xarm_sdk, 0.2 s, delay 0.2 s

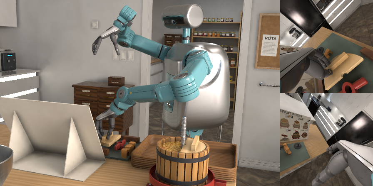R 457 -4 423, 0 0 -100, 100 0 0, 96, tips 15 -12 123, 21 106 124, 4 106 125. L 471 245 66, 0 0 -100, -90 44 0, 8, tips 15 -35 124, 24 -58 125, 6 -58 126. Base. Camera 518 1595 506, -14 -97 -18, -99 14 3
right.set_servo_cartesian([457.1, -3.8, 423.2, 179.7, 0.0, 90.0])
right.set_gripper_position(850)
right.move_thumb(15.0, -12.0, 123.1)
right.move_index(21.2, 105.6, 124.3)
right.move_middle(4.0, 106.3, 125.3)
left.set_servo_cartesian([470.6, 244.6, 66.5, -179.8, 0.0, -115.9])
left.set_gripper_position(74)
left.move_thumb(15.4, -34.8, 124.3)
left.move_index(24.3, -58.4, 125.0)
left.move_middle(5.8, -58.0, 125.7)
base.move(0.0, 0.0, 0.0)

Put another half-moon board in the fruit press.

right.set_servo_cartesian([457.0, -4.1, 423.3, 179.6, 0.0, 90.0])
left.set_servo_cartesian([470.7, 244.1, 88.6, -179.8, -0.1, -115.9])
left.set_gripper_position(0)
left.move_thumb(17.3, -57.6, 115.6)
left.move_index(22.4, -48.7, 121.2)
left.move_middle(5.5, -47.6, 120.8)
base.move(0.1, -0.3, 0.0)
